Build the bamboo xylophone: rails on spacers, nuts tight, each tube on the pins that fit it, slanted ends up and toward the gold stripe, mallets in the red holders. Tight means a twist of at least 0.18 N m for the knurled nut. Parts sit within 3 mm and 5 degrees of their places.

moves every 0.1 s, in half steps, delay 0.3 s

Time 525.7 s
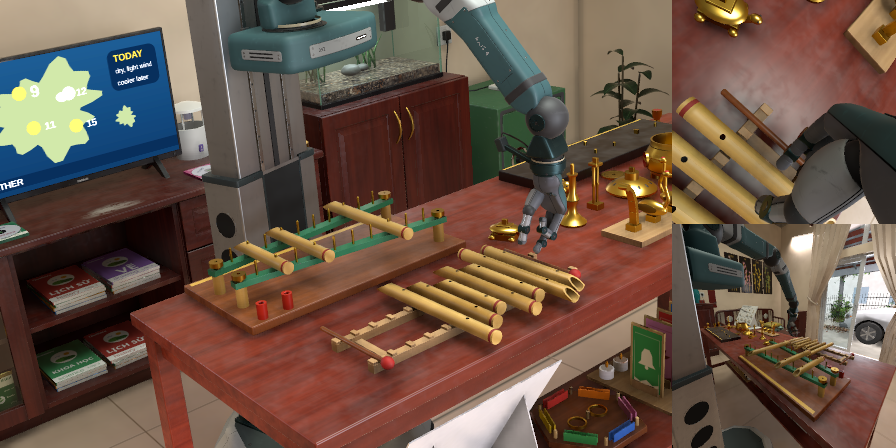C520 R576671660452580464564560548019t515523624i515571626m506543574e536552703

R500530500
R500516500
hold
Ri500505500
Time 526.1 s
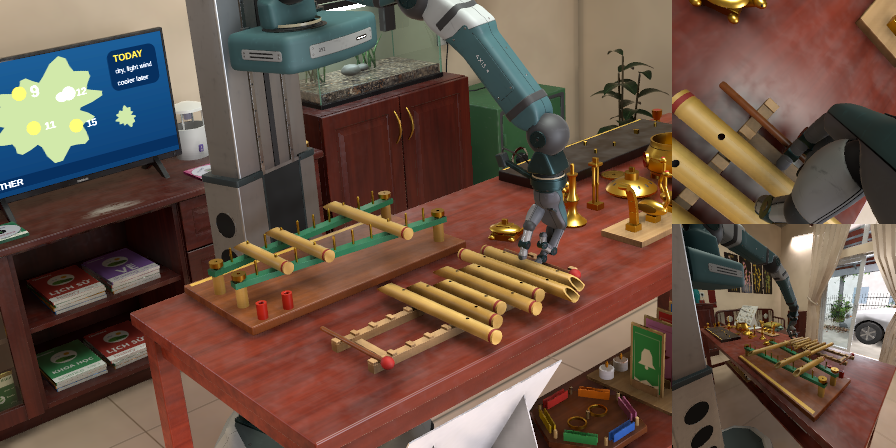C520 R576679660452580464564560548019t515523624i515571626m506543574e535559703

Rt500504500i500497500
Ri500497500
Rt500504500
Rt500504500i500496500
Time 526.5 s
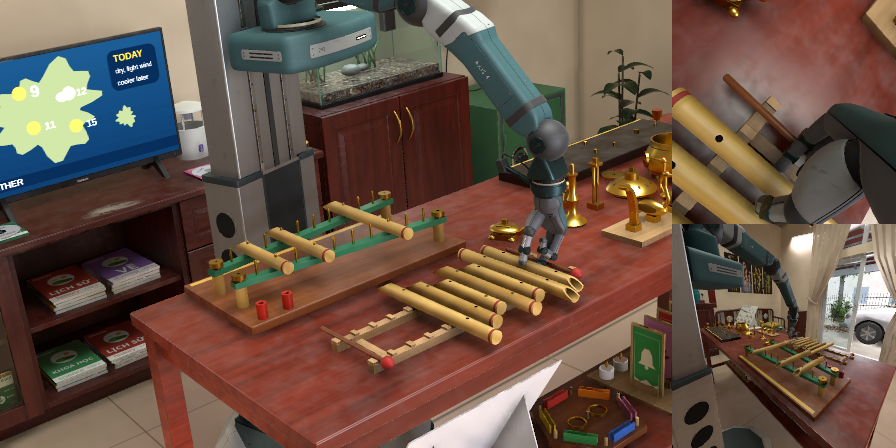C520 R576681660452580464564560548017t515523624i516569625m506543574e535561704

hold
Rt500498500i500496500
Rt500505499i500495499
Rt501512497i502489497m500500497
Rt501519494i502485494
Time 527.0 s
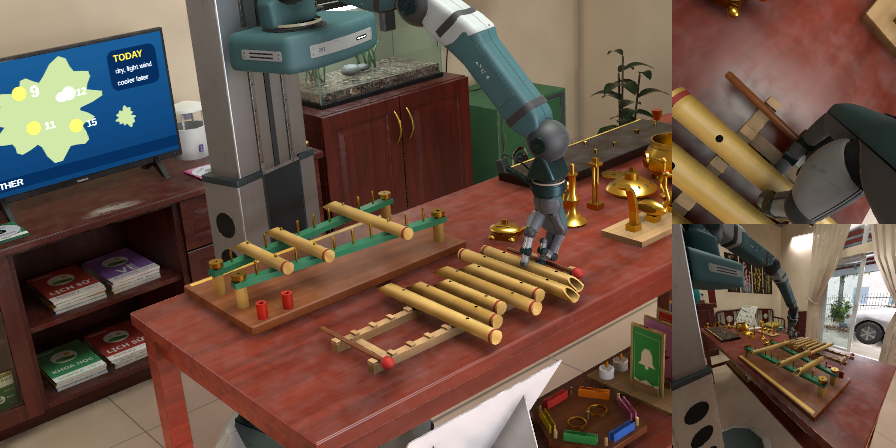C520 R576681660452580464564560548011t515528624i516564626m506543574e535561704

Rm500500497
Rt501518494i502484494m500500497
Rt502518495m500500497
Rm500500497
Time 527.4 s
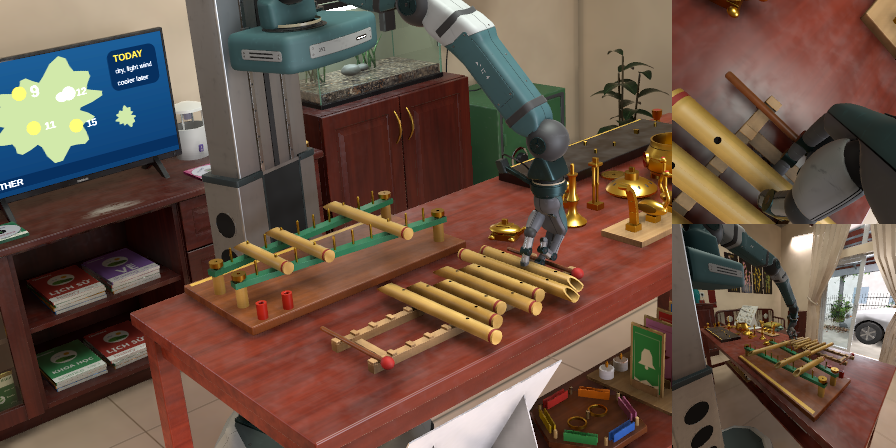C520 R576681660452580464564560548008t516529624i516562625m506544572e535561704

R500498500m500500497
R500490500
R500478500m500500497
R500454500
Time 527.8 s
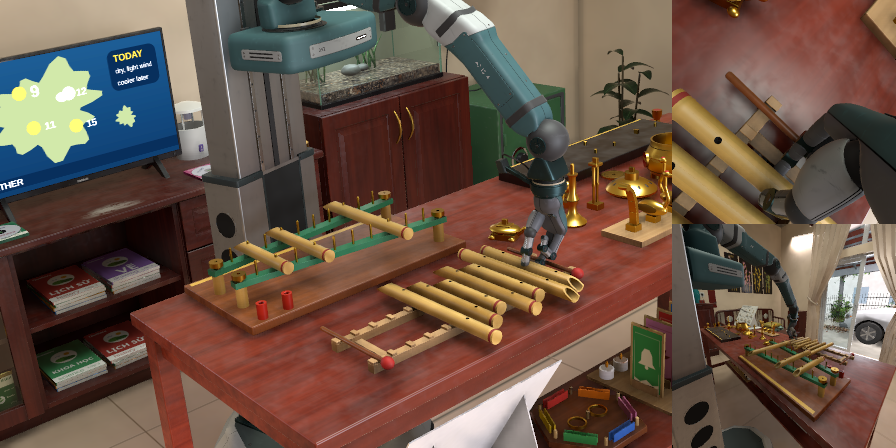C520 R576680660452580464564560548008t515530624i515562625m506544568e535561704

R498430500m500500497
R488410497500508500500
R474402497502518502500
R454414493502536502500m500501499
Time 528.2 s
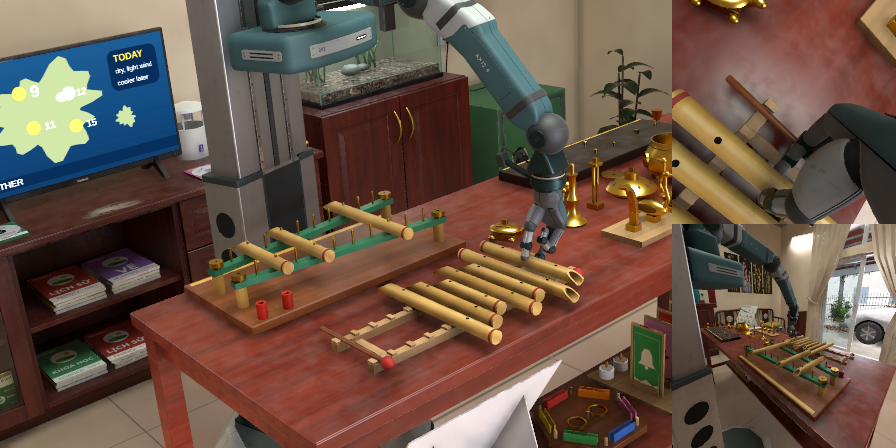C520 R576674660452580463564560548008t515530624i515562625m506544565e536551703

R436438490500550500500
R426466490500556500500
R424484494502558500500
R426496496502558502500
